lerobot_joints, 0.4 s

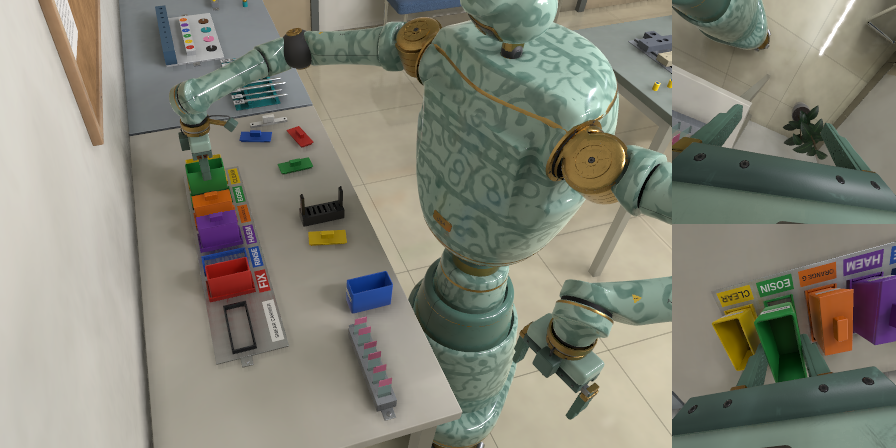R joints 70 59 -70 67 110 -100 52, 513 -492 108, 0 1 -100, 26 96 1, 43. L joints 48 104 -58 137 111 -85 61, 270 410 178, 1 -1 -100, 0 100 -1, 110. Torso joints 367. Base. Camera 822 631 1039, -37 -60 -71, -85 53 0
{"right_j1.pos": 70.2, "right_j2.pos": 59.0, "right_j3.pos": -70.1, "right_j4.pos": 66.7, "right_j5.pos": 110.4, "right_j6.pos": -99.7, "right_j7.pos": 51.8, "right_grip.pos": 40, "left_j1.pos": 48.0, "left_j2.pos": 104.2, "left_j3.pos": -58.3, "left_j4.pos": 137.0, "left_j5.pos": 111.0, "left_j6.pos": -85.0, "left_j7.pos": 61.3, "left_grip.pos": 100, "t1.pos": 367.2, "forward.pos": 0.0, "left.pos": 0.0, "turn_left.pos": 0.0}

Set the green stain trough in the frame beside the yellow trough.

{"right_j1.pos": 68.2, "right_j2.pos": 57.8, "right_j3.pos": -70.2, "right_j4.pos": 65.1, "right_j5.pos": 108.1, "right_j6.pos": -96.7, "right_j7.pos": 50.2, "right_grip.pos": 36, "left_j1.pos": 48.0, "left_j2.pos": 104.2, "left_j3.pos": -58.3, "left_j4.pos": 137.0, "left_j5.pos": 111.0, "left_j6.pos": -85.0, "left_j7.pos": 61.3, "left_grip.pos": 100, "t1.pos": 367.3, "forward.pos": 0.0, "left.pos": -0.1, "turn_left.pos": 0.0}
